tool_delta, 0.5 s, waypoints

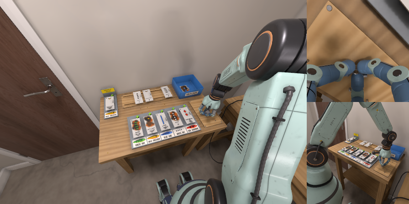R 330 603 415, 0 100 0, -47 0 88, 6, tips 0 -13 145, 8 3 145, -11 5 146. Base. Head -16 50. Camera 621, 0 77 64, 100 0 0

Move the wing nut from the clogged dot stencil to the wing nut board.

R500500509499500499494t500504498i493500497m508494495 B500500500 E499499
